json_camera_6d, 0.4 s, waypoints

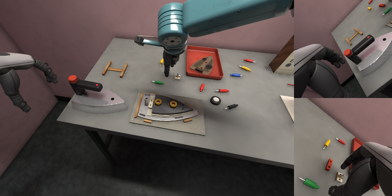R 86 -111 524, 0 64 76, 42 -69 59, 30, tips 15 16 124, 15 77 125, 6 44 74. L -279 -16 359, 0 63 77, -19 76 -62, 84, tips 15 3 124, 24 -96 125, 7 -97 125. Base. Camera 1206, 0 -63 -77
{"right": {"position": [0.086, -0.111, 0.524], "rotation": [-0.909, -0.320, 0.268, 0.417, -0.695, 0.586], "gripper": 0.030, "thumb": [0.015, 0.016, 0.124], "index": [0.015, 0.077, 0.125], "middle": [0.006, 0.044, 0.074]}, "left": {"position": [-0.279, -0.016, 0.359], "rotation": [0.981, 0.150, -0.120, -0.192, 0.760, -0.620], "gripper": 0.084, "thumb": [0.015, 0.003, 0.124], "index": [0.024, -0.096, 0.125], "middle": [0.007, -0.097, 0.125]}, "base": [0.000, 0.000, 0.000]}

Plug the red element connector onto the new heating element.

{"right": {"position": [0.088, -0.144, 0.567], "rotation": [-0.984, -0.141, 0.110, 0.178, -0.757, 0.629], "gripper": 0.030, "thumb": [0.015, 0.016, 0.124], "index": [0.015, 0.077, 0.125], "middle": [0.006, 0.044, 0.074]}, "left": {"position": [-0.279, -0.016, 0.360], "rotation": [0.981, 0.150, -0.121, -0.193, 0.760, -0.621], "gripper": 0.084, "thumb": [0.015, 0.003, 0.124], "index": [0.024, -0.096, 0.125], "middle": [0.007, -0.097, 0.125]}, "base": [0.000, 0.000, 0.000]}
